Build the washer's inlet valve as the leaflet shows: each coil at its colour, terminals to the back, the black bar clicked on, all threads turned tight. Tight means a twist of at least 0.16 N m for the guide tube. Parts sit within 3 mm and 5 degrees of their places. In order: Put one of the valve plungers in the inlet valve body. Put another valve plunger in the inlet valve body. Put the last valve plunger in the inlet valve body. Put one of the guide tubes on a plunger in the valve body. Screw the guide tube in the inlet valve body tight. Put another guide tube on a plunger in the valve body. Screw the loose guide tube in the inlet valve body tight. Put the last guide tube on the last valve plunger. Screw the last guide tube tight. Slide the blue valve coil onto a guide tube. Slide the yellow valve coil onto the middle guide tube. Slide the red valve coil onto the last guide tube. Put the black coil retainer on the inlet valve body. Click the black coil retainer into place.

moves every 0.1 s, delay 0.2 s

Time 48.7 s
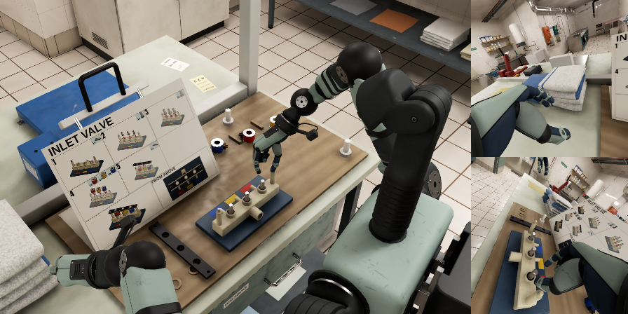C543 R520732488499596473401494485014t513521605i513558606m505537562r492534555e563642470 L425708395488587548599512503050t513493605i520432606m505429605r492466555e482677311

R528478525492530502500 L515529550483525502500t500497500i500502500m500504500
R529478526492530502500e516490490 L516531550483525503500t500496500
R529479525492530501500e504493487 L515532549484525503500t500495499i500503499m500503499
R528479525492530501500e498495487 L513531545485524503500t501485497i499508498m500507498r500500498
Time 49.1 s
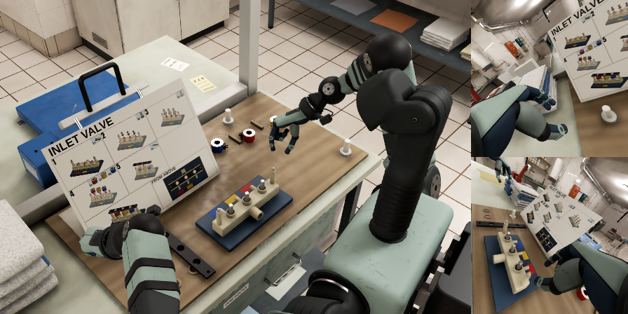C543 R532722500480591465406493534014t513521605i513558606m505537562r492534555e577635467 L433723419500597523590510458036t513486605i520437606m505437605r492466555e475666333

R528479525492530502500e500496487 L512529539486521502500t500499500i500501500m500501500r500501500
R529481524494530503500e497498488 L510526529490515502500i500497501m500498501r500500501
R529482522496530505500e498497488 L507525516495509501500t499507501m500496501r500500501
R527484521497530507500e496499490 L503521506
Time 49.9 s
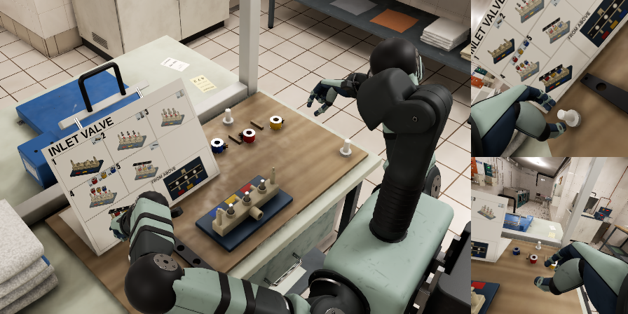C543 R554706521442580486471495596014t513521605i513558606m505536562r492534555e575633456 L438743437501600500570500429034t512484604i519438606m505437605r492466556e469668357

R525487520498529507500e480507492
R522488518498525507500e484506492
R517490514499520506500
R513493510499515503500
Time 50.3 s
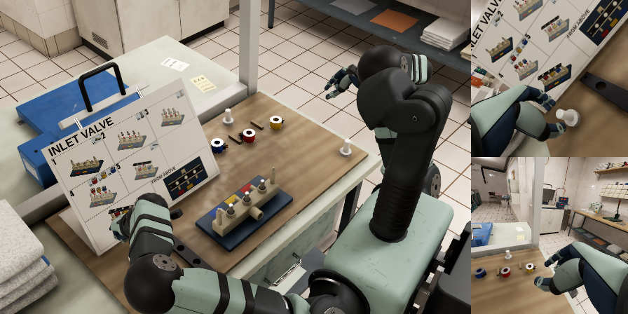C543 R564700530433574509510497599014t513521605i513558606m505537562r492534555e570634453 L438744437501600500570500429034t512484604i519438606m505437605r492466556e469668357

R509496506499509502500
R505498503500505501500
R503499501
hold
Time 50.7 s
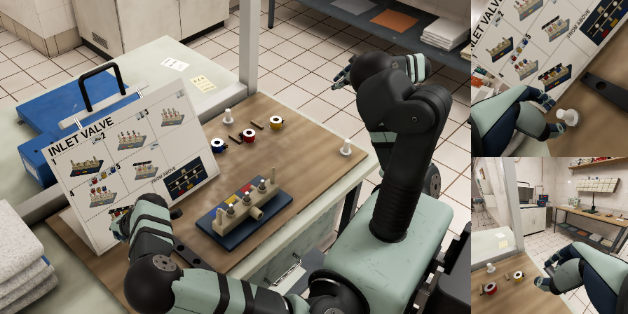C543 R568698535432571520529500596014t513521605i513558606m505537562r492534555e566636451 L438744437501600501570500429034t512484604i519438606m505437605r492466556e469668357

hold
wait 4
L501505501
R501499499 L501510503
L501510502
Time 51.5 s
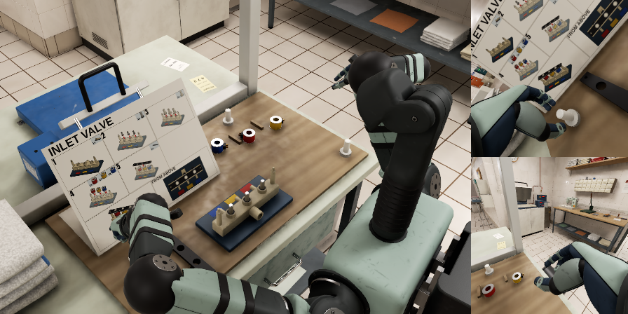C543 R568698535433571521530499595014t513521605i513558606m505536562r492534555e565636451 L438744437500600501570500429034t512484604i519438606m505437605r492466556e469668357

L501507500
R501500499 L501504499
L501502499500500501500
hold
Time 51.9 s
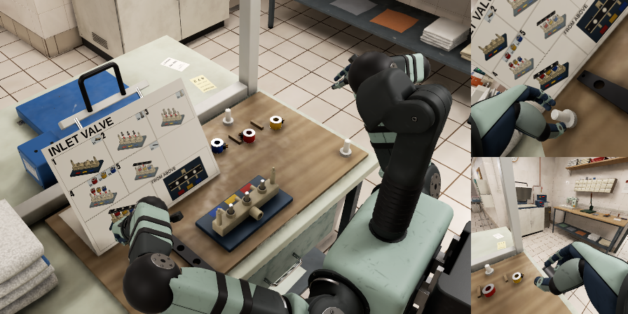C543 R568698535433571521530499596014t513521605i513558606m505536562r492534555e565636451 L438748438501600500570500429034t512484604i519438606m505437605r492466556e468670359

hold
hold
Lt500497500i500504500m500503500
Lt500495500i500506500m500505500
Li500506500
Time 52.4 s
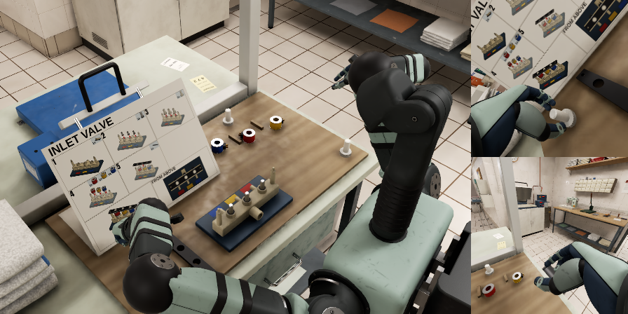C543 R568698535433571521530499596014t513521605i513558606m505536562r492534555e565636451 L438749438500600500570500429033t512484604i519438606m505438605r492466556e468670359

Lt500496500i500506500m500505500
Lt500497500i500506500m500505500
Lt500497500i500506499m500505500
Lt500497500i500506499m500505500
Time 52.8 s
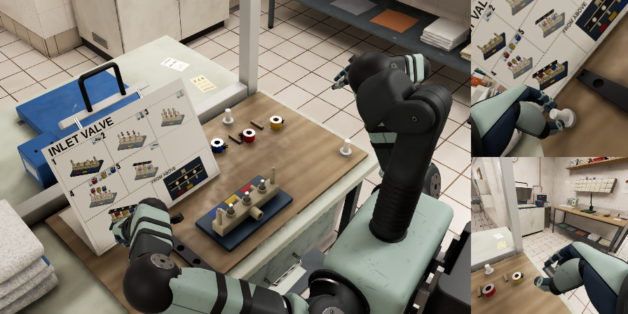C543 R568698535433571521530499596014t513521605i513558606m505536562r492534555e565636451 L438749438500600500570500429021t513478604i520446606m505444605r492466556e468670359

Lt500496500i500506500m500505500
Lm500505500
Lt500501500i500499500m500505500
Lt500496499i500502499m500501499
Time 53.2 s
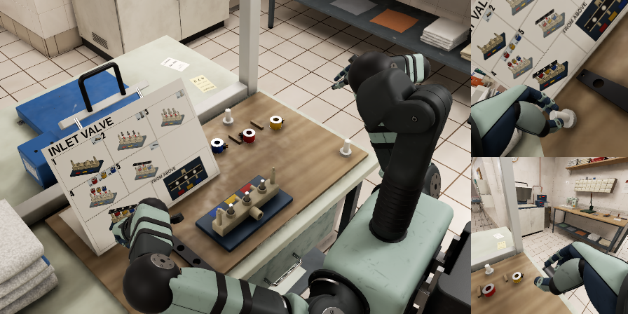C543 R568698535433571521530499596014t513521605i513558606m505537562r492534555e565636451 L438749438500600500570500429013t513476604i520452606m505449605r492466556e468670359

Lt501491498i499504498m500502498r500500498
Li499503499
Li499504499m500503499r500500497
Lm500504499
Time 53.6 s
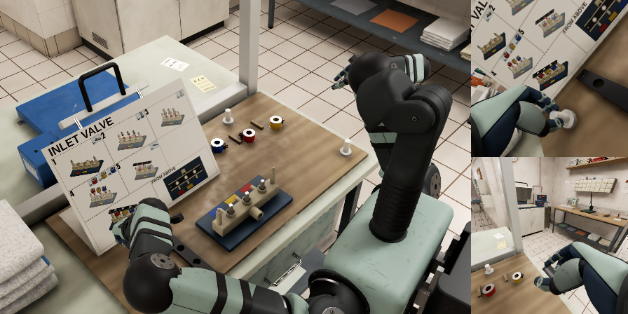C543 R568698535433571521530499596014t513521605i513558606m505536562r492534555e565636451 L438749438500600500570500429012t513475604i520452605m505450605r492466554e468670359

Lr500500498
Lr500500498
hold
Lt500493498r500500498
L502493500
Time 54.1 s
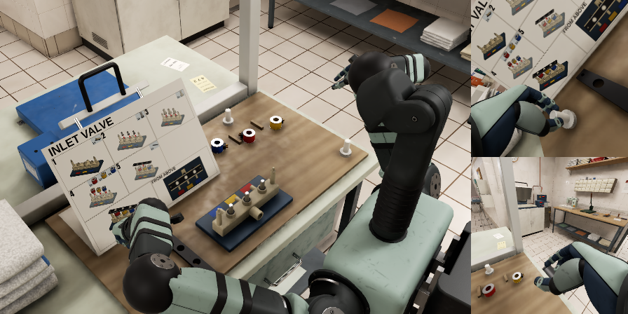C543 R568698535433571521530499596014t513521605i513558606m505537562r492534555e565636451 L438749438500600500570500429012t513475604i520452606m505450606r492466551e468670359

L502481500
L508471503500499500500r500499499
L518468507500498500500
L530467513499497500500
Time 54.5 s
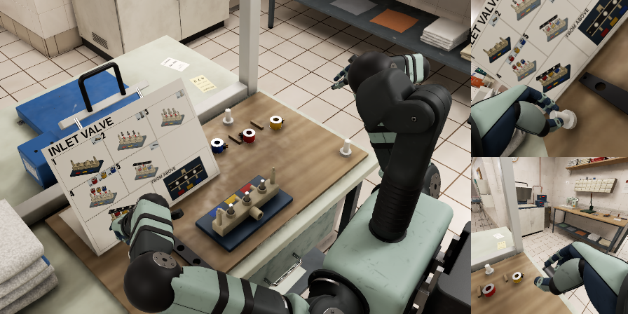C543 R568698535433571521530499596014t513521605i513558606m505536562r492534555e565636451 L438743439500600501570500429012t513475604i520452606m505450606r492466550e469668358

L541465518499497500500
L548466521500496500500
L551469522500495500500
L553474522500495500500
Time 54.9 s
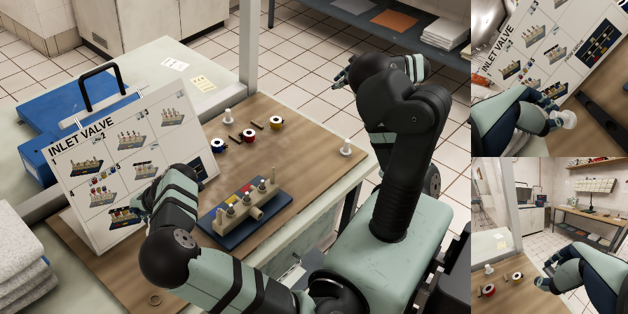C543 R568698535433571521530499595014t513521605i513558606m505536562r492534555e565636451 L453729445500600500573500432012t513475604i520452606m505450606r492465549e475658363

L555481523500496500500
L555488523500496500500e529487536
L553494523500495500500e529492537
L546499520500496500500e527495534
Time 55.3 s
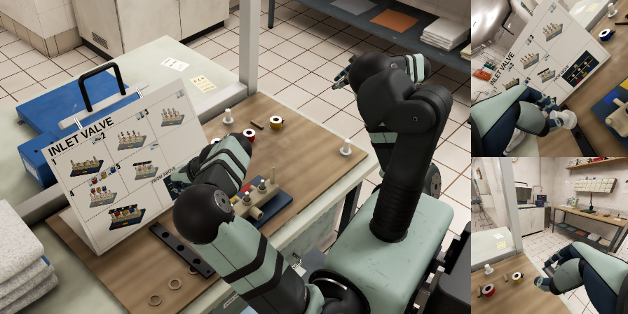C543 R568698535433571521530499595014t513521605i513558606m505537562r492534555e565636451 L476719455500600500578500437012t513475604i520452606m505450606r492465549e487648375

L536503515500497500500e523498527
L524507509500498500500e515502520
L513512504
L505513501
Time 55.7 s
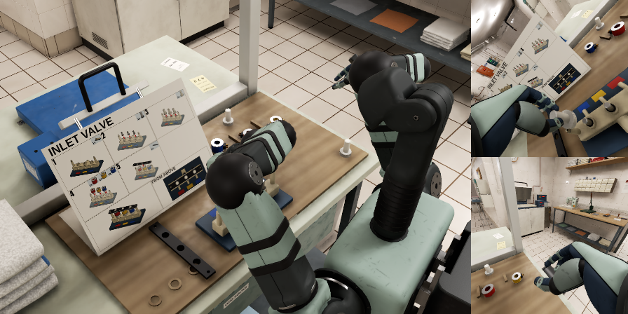C543 R568698535433571521530500595014t513521605i513558606m505536562r492534555e565636451 L494720463500600500581500442012t513475604i520452606m505450606r492465549e499645389

L501511499
L501508498
hold
L500501499
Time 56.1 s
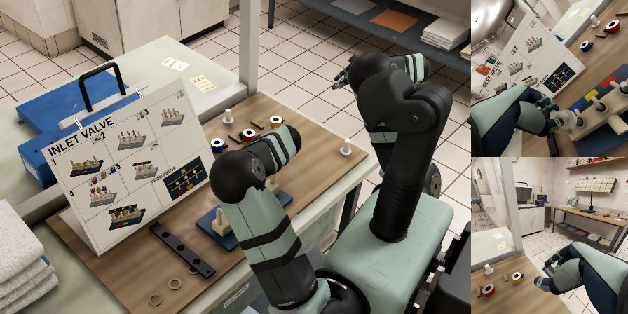C543 R568698535433571521530499596014t513521605i513558606m505536562r492534555e565636451 L497726464500600500582500442012t513475604i520452606m505450606r492465549e500647394

hold
hold
L500499498
hold
hold
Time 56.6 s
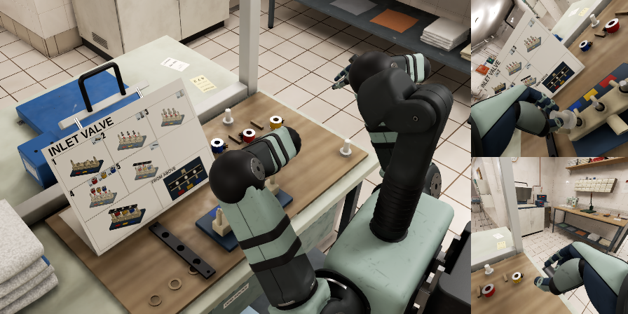C543 R568698535433571521530499596014t513521605i513558606m505536562r492534555e565636451 L497726464500600500581500442012t513475604i520452606m505450606r492465549e500648394

hold
hold
hold
L500499498
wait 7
L501503500
L502508501499499499500
L501511500
L500513499
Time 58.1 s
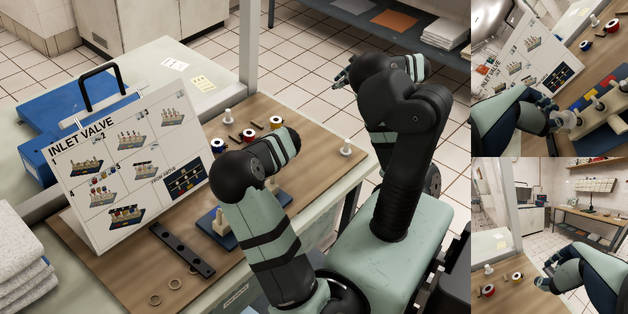C543 R568698535433571521530499596014t513521605i513558606m505536562r492534555e565636451 L497726464500600500581500442012t513475604i520452606m505450606r492465549e500648394

L500513498
L501512498
L501510498
L500507499
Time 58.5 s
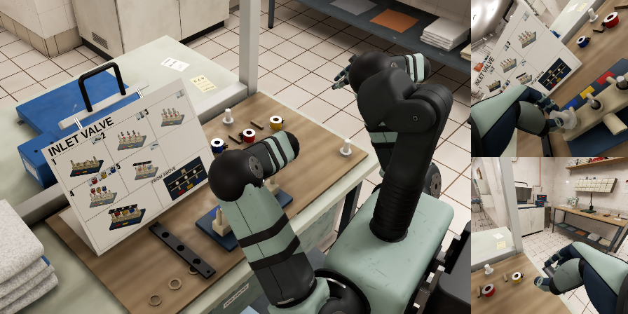C543 R568698535433571521530499596014t513521605i513558606m505536562r492534555e565636451 L497733465501600499582498443012t513475604i520452606m505450606r492465549e499651397

L500504499
L500502498500504500500
L501500498500522500500
L501500499500542499500
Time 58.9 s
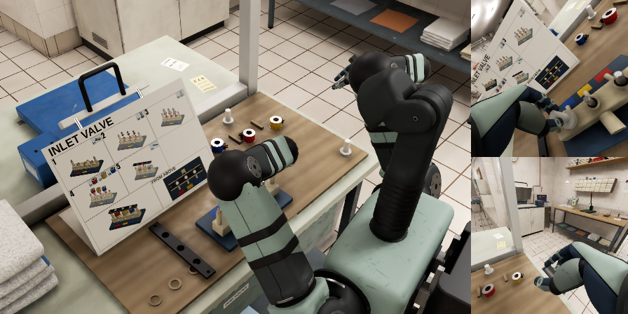C543 R568698535433571521530499596014t513521605i513558606m505536562r492534555e565636451 L497736465501600499582498443012t513475604i520452606m505450606r492465549e499652398

L502501499500551499500e456514462
L502501499500552499500
L503501499500553499500
L503501499500553500500t499492498m500504498r500499499
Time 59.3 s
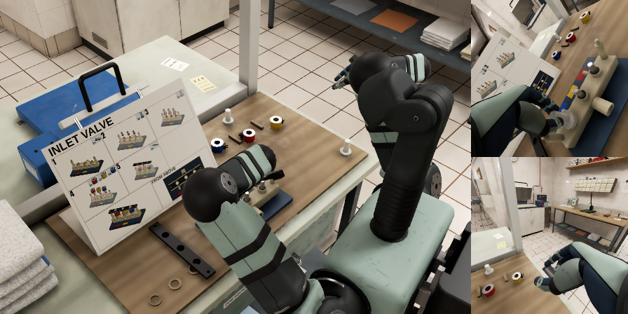C543 R568698535433571521530499596014t513521605i513558606m505536562r492534555e565636451 L497736465500600498543498410011t513475604i520453606m505450605r492465549e487654387

L503501499500553500500t499491498
L503500499500553499500t499490498r500499499
L503500499500553499500r500499499
L503501499500554499500
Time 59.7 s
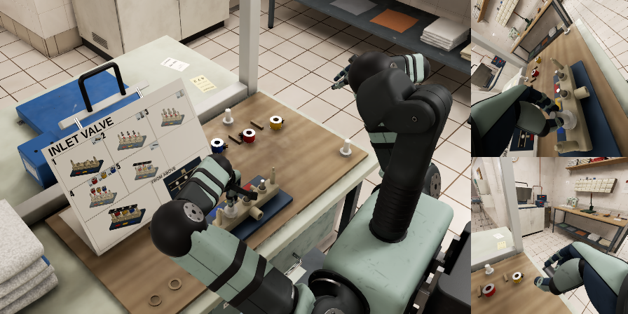C543 R568698535433571521530499596014t513521605i513558606m505536562r492534555e565636451 L497736465499600498466498406011t514476604i520453605m505451605r492464548e477661378

L503500499500553500500
L503500499499553500500
L502500499499553500500
L502500499499551500500
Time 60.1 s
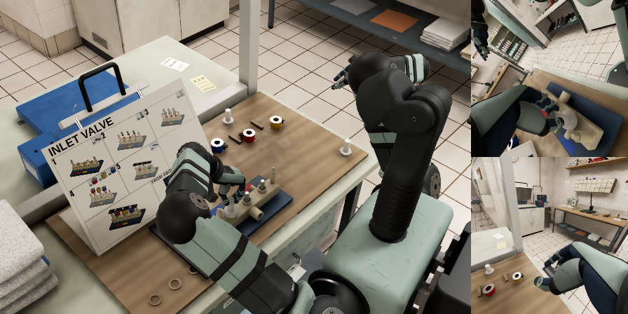C543 R568698535433571521530499595014t513521605i513558606m505537562r492534555e565636451 L498736464498600501409499458011t514476605i520453605m505451605r492464547e479664388

L502500499500542500500t497490497
L503499499500531500500
L503499499499517500500
L503500499499506501500t495490497i500505498
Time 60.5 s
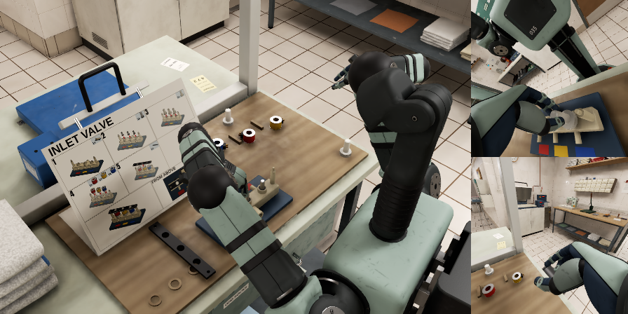C543 R568698535433571521530499595014t513521605i513558606m505536562r492534555e565636451 L498736464499600502406498533011t515475605i520452606m506451605r492464547e493666406

hold
L503499500
Li499503499
hold
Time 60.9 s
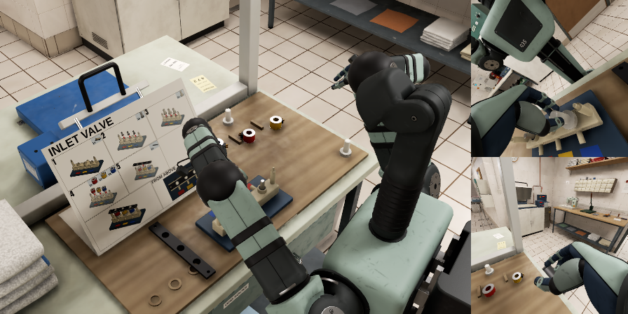C543 R568698535433571521530499596014t513521605i513558606m505537562r492534555e565636451 L498736464499600502410498543011t514476605i521453605m506451605r492464547e494666408

L502499500t497492498i499502499m500502499
L499498500499501499500t499497500i500501500m500501500
L496498500498501499500t500501500i501500500m500500499
L496498500498499500500m500500499
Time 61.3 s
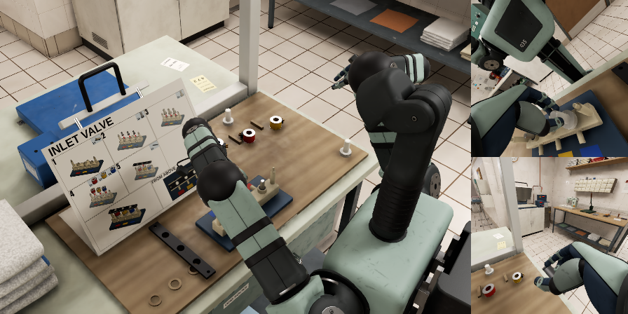C543 R568698535433571521530499596014t513521605i513558606m505537562r492534555e565636451 L497736464500600501410499543012t514475605i521452606m506450605r492464547e494667408

L498498500499493500500t500502500i500501499m500501499
L499499499500475500500t500502500i499501499m500501499
L499500498500457501500t500504500i499499499m500499499
L500499498500449501500t500505500i499494499m500494499r500501502
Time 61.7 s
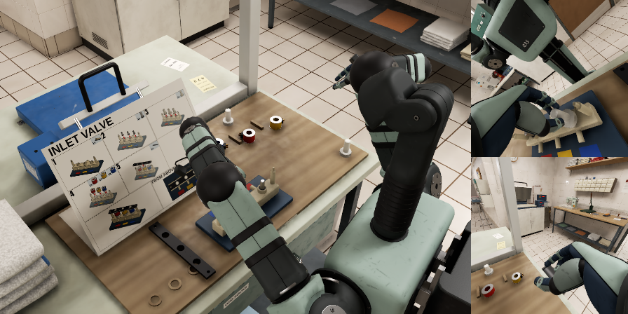C543 R569698535433571521530500595014t513521605i513558606m505536562r492534555e565636451 L497736464501600500407501536015t514477605i522450606m506448605r492464547e493668408

L501499498500447501500t499503500i499491499m499495499r500501504e468498456
L502499499500447500500t499500500i499492499m499496500r500501504
L502499498500448500500t499498500i499497501m500499501r500501504
L502499498500448501500i499500501r500501504
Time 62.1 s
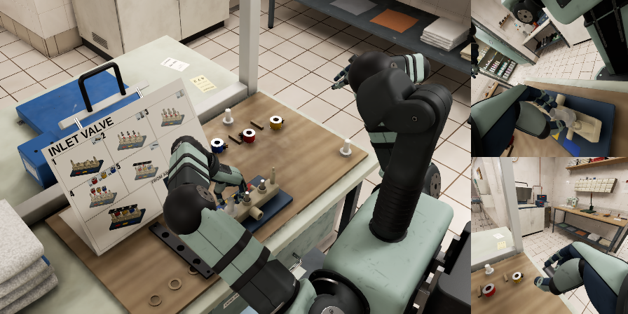C543 R568698535433571521530499596014t513521605i513558606m505536562r492534555e565636451 L496736464500600500407500463026t513481605i521443605m505442604r492465550e480665392

L502499499500449501500m500501500
L502499500500448500500i500501500r500501502e500493488
L501499500500448500500i500501500
L501499500500448501500
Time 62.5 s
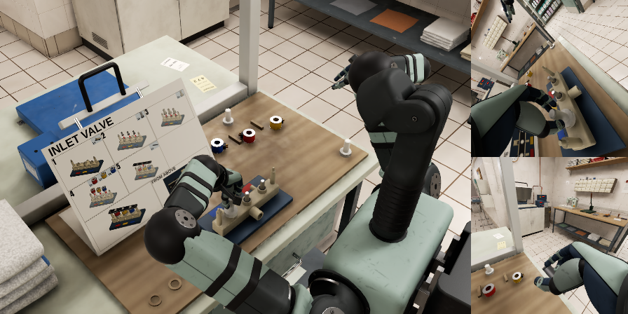C543 R568698535433571521530499596014t513521605i513558606m505536562r492534555e565636451 L497736464500600499460500408025t513479605i520442605m505442605r492466554e474664377

L502499500500448501500
L502499500501448501500e535481536
L501498501501448501500t500498500i500502500m500501500
L501498501500448501500t500495500i500505500m500505500
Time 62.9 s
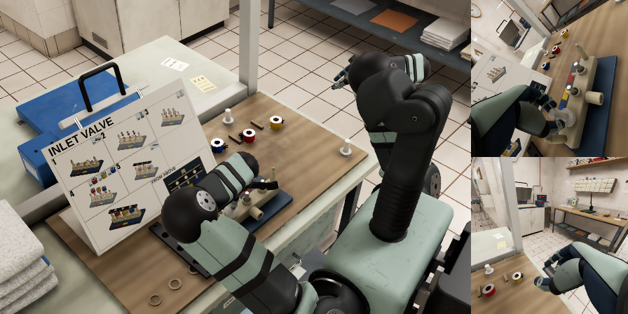C543 R568698535433571521530499595014t513521605i513558606m505536562r492534555e565636451 L497736464501600500545500411024t513479605i520442605m505442605r492466555e485655386

L501499500500451501500t500495500i500505500e551494543
L501500499500468501500t500495500i500506500m500505500
L500499499500487501500t500495500i500506500m500499500
L500499498500498500500t500495500i500506500
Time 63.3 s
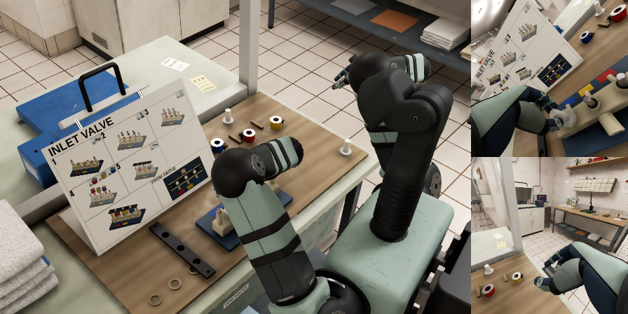C543 R568698535433571521530499595014t513521605i513558606m505537562r492534555e565636451 L498736464500600500589500454016t513475605i520447606m505446605r492466555e501651400

L500500497500505500500t500498499i500502499m500502499
L500500498500522499500t500493498i499504498m500505499
L500501498499539499500t500489496i498506497m500507498r500500498
L500501497500547499500t500486494i498508497m500507497
